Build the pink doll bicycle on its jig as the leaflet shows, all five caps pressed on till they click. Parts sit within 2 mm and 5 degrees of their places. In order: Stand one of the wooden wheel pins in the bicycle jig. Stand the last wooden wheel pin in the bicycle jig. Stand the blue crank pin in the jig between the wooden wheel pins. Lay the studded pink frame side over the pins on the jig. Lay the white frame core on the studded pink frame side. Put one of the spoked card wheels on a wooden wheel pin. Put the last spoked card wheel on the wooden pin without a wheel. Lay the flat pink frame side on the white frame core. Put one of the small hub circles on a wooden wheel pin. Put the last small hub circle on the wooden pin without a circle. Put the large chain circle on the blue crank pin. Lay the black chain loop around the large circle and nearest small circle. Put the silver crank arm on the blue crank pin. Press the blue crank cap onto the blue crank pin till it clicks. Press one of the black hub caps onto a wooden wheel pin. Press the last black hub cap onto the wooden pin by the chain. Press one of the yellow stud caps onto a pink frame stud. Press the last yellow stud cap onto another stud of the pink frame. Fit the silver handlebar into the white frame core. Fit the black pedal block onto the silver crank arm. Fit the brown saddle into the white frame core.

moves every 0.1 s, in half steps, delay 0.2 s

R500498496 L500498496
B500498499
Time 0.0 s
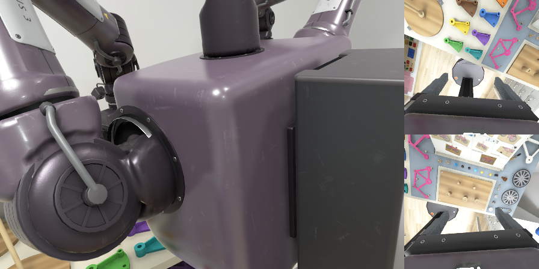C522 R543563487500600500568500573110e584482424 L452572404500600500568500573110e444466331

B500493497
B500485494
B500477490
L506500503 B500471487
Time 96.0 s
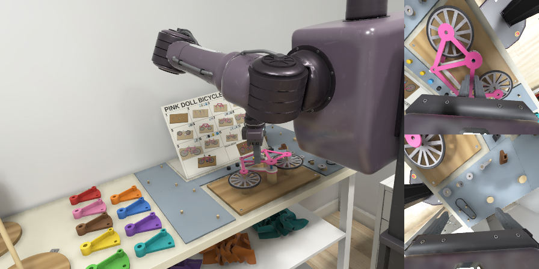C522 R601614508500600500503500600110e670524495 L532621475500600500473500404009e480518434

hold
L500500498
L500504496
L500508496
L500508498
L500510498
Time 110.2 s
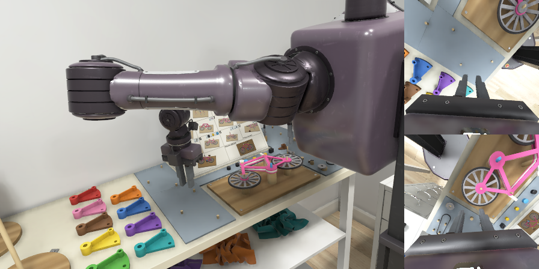C522 R575616494500600500404500529034e643514506 L474614438501600500585500448019e454522371

R526574515502452500500e515570506
R511564505500464498500e501556508
R502542500502478500500e493538505
R502518498502490500500 Le501496506
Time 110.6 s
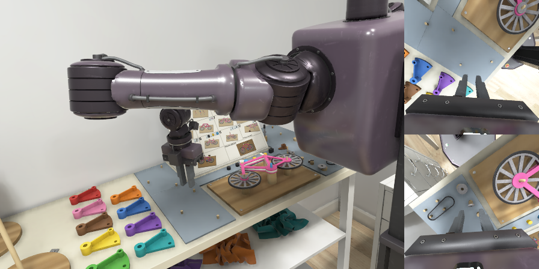C522 R585630500500600499400500491034e650528506 L474614438500600500585500448019e454522371

hold
R500498498
hold
R500504500
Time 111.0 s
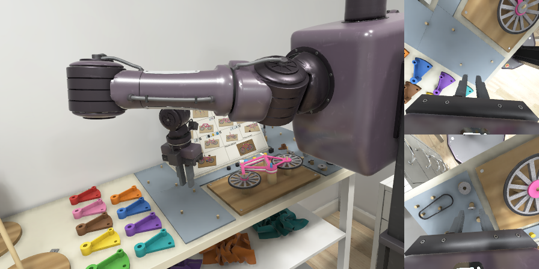C522 R585634500501600500401501484034e649529507 L474614438500600500585500448019e454522371

R500514500500500502500
R502524498
R502526498
R502520498
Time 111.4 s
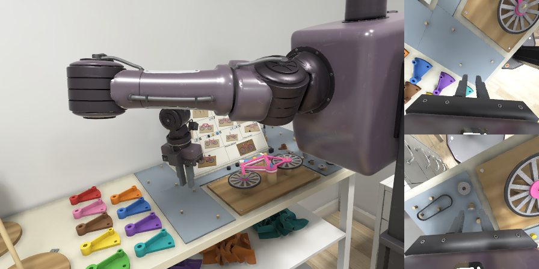C522 R585636500500600500401500484034e649530507 L474614438500600500585500448019e454522371

R502510500
hold
R500498498
R500498498500500500485
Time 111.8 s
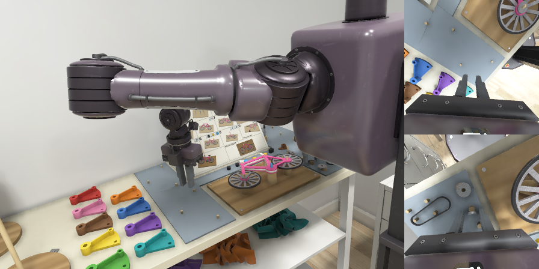C522 R585640500500600500401500484034e648532507 L474614438500600500585500448019e454522371

hold
hold
hold
hold
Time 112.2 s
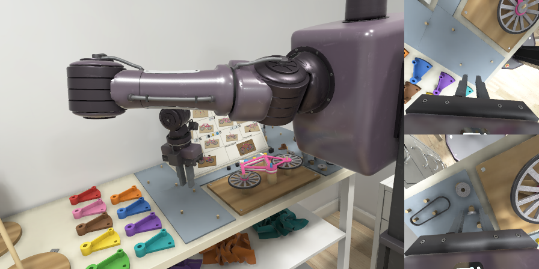C522 R585640500500600500401500484034e648532507 L474614438500600500585500448019e454522371

hold
R502496500
R500492504
R504490514
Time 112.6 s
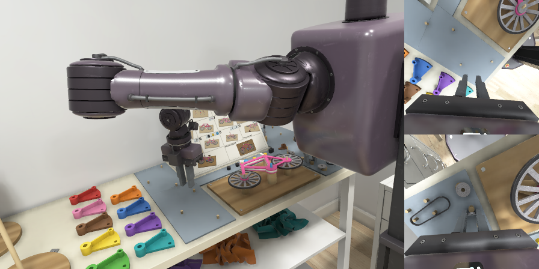C522 R585640500500600500401500484020e648531507 L474614438500600500585500448019e454522371

R516494530
R520500538
R517506526e512510497
R509508511e508516497 Le498504502
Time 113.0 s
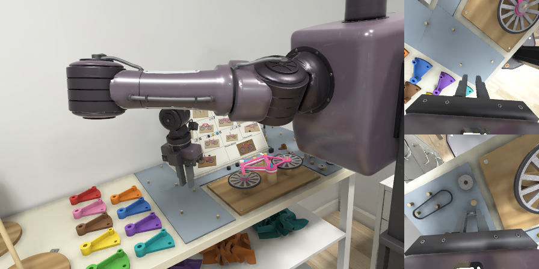C522 R587639506500600500401500484020e651531506 L474614438500600500585500448019e454522371

R506510497e504518502
R503508490
R503506488
R503506490500500500511
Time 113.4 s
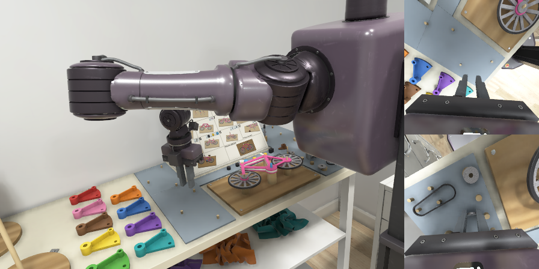C522 R588641507500600500401500484020e652534506 L474614438500600500585500448019e454523371

R503504494
hold
hold
hold
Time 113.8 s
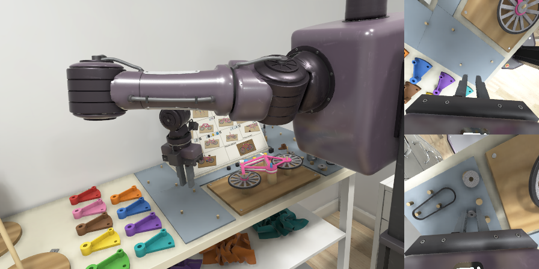C522 R588642506500600500401500484020e652534506 L474614438500600500585500448019e454523371

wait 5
R500498498
R498498498
hold
hold
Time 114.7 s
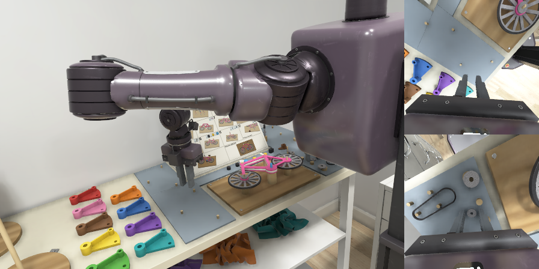C522 R588642506500600500401500484031e652534506 L474614438500600500585500448019e454523371

R502500498
hold
hold
R504498496500500500469
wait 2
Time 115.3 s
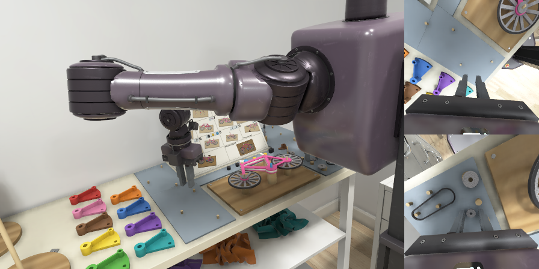C522 R588642505500600500401500484031e652535506 L474614438500600500585500448019e454523371

hold
hold
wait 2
R502492498
R502484498
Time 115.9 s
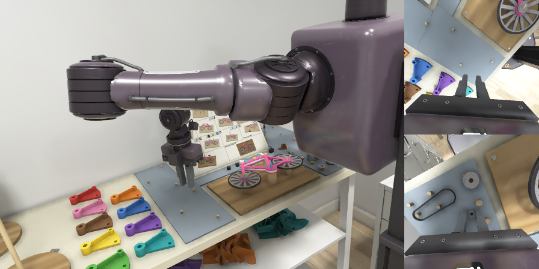C522 R588642505500600500401500484019e652535506 L474614438500600500585500448019e454523371

R500476498
R500472498
R502480500
hold
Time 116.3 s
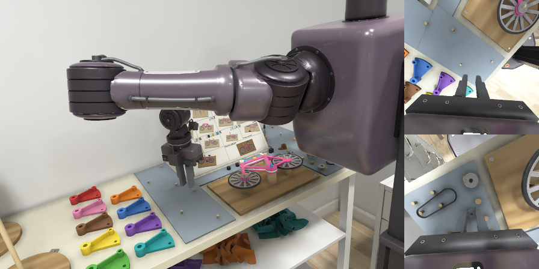C522 R588637505500600500401500484019e654533505 L474614438500600500585500448019e454523371

hold
R502500498
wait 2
R497472494500512500500
R489444489500528500500
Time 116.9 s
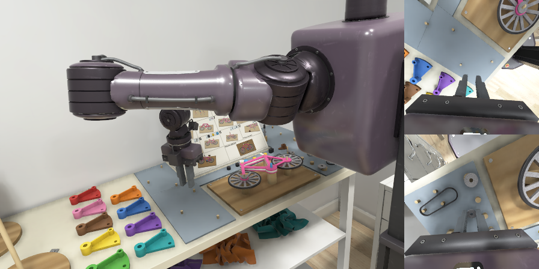C522 R588636505500600500401500484019e654533505 L474614438500600500585500448019e453523371

R469426477500542500500
R449424462500550500500e455470515
R432438449500554500500e422452521
R423456440500558498500e404444523
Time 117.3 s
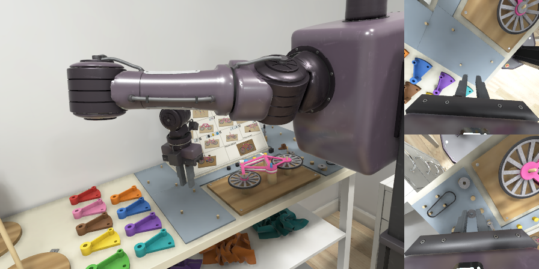C522 R584624502500600500400500508019e651528506 L474614438500600500585500448019e454523371

R418480437500558498500e392468521
R420500439500556500500e393494514
R436516449500546500500
R455522463500534502500
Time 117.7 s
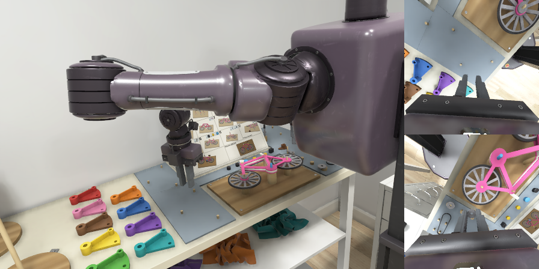C522 R566616489501600500413501549019e628520510 L474614438500600500585500448019e453523371

R478520482500518502500
R496514496
R504508500
R504504500
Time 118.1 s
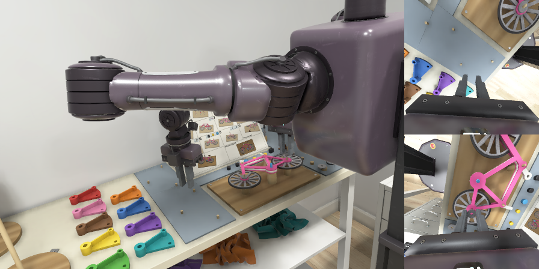C522 R557621482501600500425500566019e619524511 L474614438500600500585500448019e454523371

R502502500
hold
hold
hold
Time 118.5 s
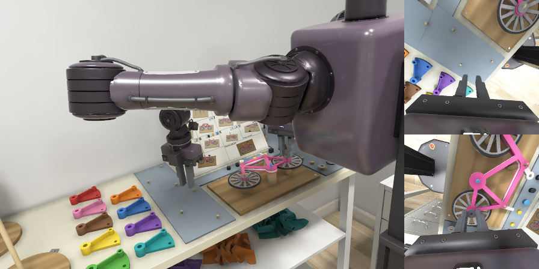C522 R557622482500600500425500566019e619524511 L474614438500600500585500448019e454523371

hold
hold
R504498500
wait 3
R502500500
R502502500
R502506500
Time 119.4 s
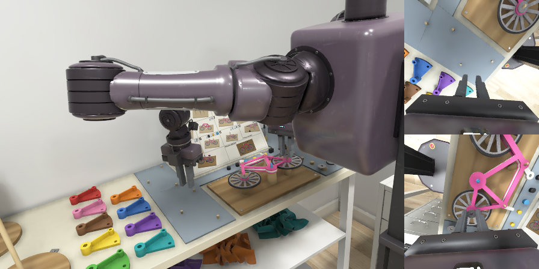C522 R558622483500600500425500566019e619524511 L474614438500600500585500448019e454523371

R502508500
R504510500
R504510500
R502510498
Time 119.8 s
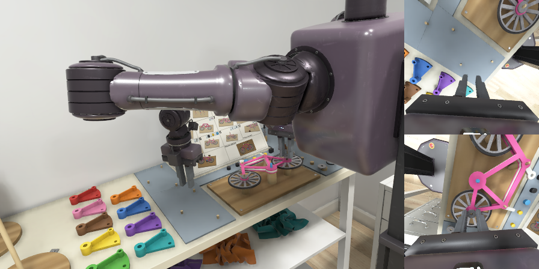C522 R558624483501600500425500566019e619525511 L474614438500600500585500448019e453523371

R502510498
R502506500
R502502500
hold
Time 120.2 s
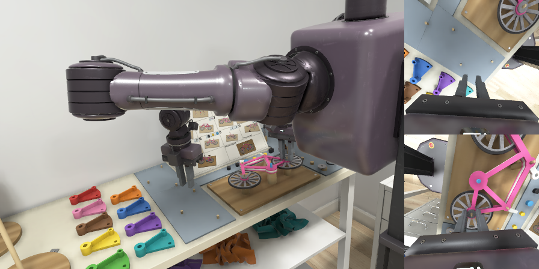C522 R558626483500600500425500566019e618527511 L474614438500600500585500448019e453523371

hold
R502500500500500500512
hold
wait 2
R502494498
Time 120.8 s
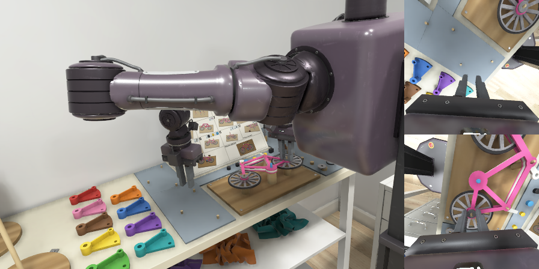C522 R558626483501600500425500566031e618527511 L474614438500600500585500448019e454523371

R504486498
R510470501500502500511
R529448505500510502500e538462496
R555440506500516502500e561442489
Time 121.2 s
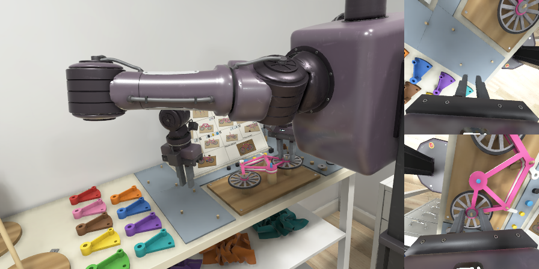C522 R558624483501600500425500566038e620525511 L474614438500600500585500448019e454523371

R579452507498518500500e587460486
R589482508498520500500
R586526510500522500500
R576562509500522498500
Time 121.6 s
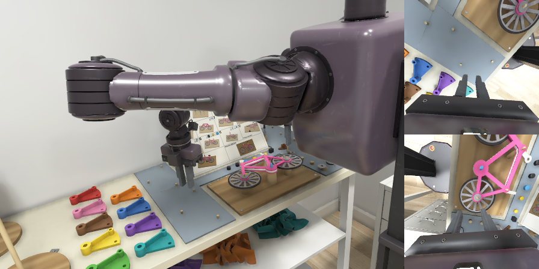C522 R571613484500600500434500575042e639518508 L474614438501600500585500448019e453523371

R561580507500522498500
R547578507500520500500
R535562504500514500500
R522540501502508500500
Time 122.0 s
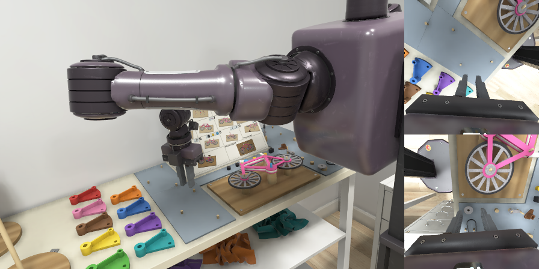C522 R586627487500600500447500585042e651528506 L474614438500600500585500448019e454523371

R510518499502504500500
hold
hold
hold
